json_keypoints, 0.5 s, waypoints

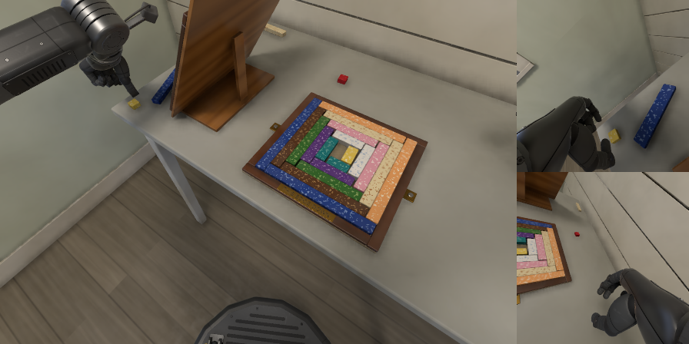R 478 -400 952, 0 0 -100, 99 17 0, 34, tips 15 22 124, 24 71 126, 7 71 125, -10 40 66, -22 39 59. L 614 386 850, 0 0 -100, -58 -81 0, 20, tips 16 -22 106, 17 -72 108, 7 -44 75, -10 -40 66, -22 -39 60. Base. Head 6 47. Camera 158 8 1240, 54 7 -84, 10 -99 -2
{"right": {"points": [477.6, -399.6, 1072.3, 451.3, -404.2, 952.2, 504.3, -395.0, 952.3], "thumb": [14.8, 22.3, 124.2], "index": [23.8, 71.1, 125.7], "middle": [6.7, 71.0, 125.2], "ring": [-10.2, 39.8, 66.2], "little": [-21.5, 38.9, 59.5]}, "left": {"points": [613.9, 385.8, 970.4, 602.0, 369.6, 850.4, 625.3, 402.2, 850.4], "thumb": [16.5, -22.5, 106.1], "index": [16.9, -71.5, 107.5], "middle": [6.5, -43.6, 74.5], "ring": [-9.8, -40.2, 66.1], "little": [-21.5, -38.7, 60.0]}, "base": [0.0, 0.0, 0.000], "head": [0.106, 0.821]}

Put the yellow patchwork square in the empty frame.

{"right": {"points": [477.5, -399.5, 1072.5, 451.2, -404.0, 952.4, 504.1, -394.8, 952.5], "thumb": [14.8, 22.4, 124.3], "middle": [6.6, 70.4, 125.1], "little": [-21.3, 38.8, 59.6]}, "left": {"points": [611.9, 388.0, 927.0, 600.3, 372.0, 807.0, 623.4, 404.4, 807.0], "thumb": [16.5, -22.4, 106.1], "index": [16.7, -70.7, 107.6], "middle": [7.0, -43.7, 73.9], "ring": [-9.8, -40.4, 66.8], "little": [-21.3, -38.7, 59.9]}, "base": [0.3, -0.1, 0.000], "head": [0.116, 0.823]}
